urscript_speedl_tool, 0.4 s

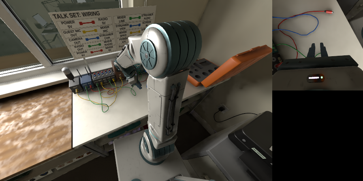R 28 473 454, 48 87 2, 4 1 -100, 17. Base. Camera 548, 0 75 66, 100 0 0

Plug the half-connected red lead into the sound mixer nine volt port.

speedl(in_tool([0.122, 0.036, 0.073, -0.57, 0.02, 1.01]), a=5)
rq_move(215)
set_base([0.000, 0.000, 0.000])
